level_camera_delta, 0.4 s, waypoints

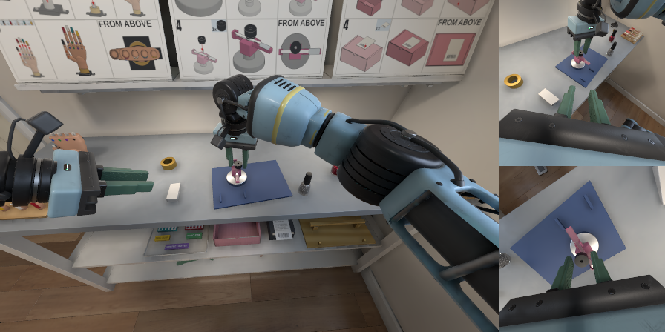R -35 353 390, 0 100 0, -98 0 18, 33. L -212 256 230, 64 57 51, 61 1 -79, 26. Base. Head -1 43. Camera 1210, 0 68 73, 100 0 0

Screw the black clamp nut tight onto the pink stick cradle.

R500501500499451500478 L500500500 B499500500 E500499
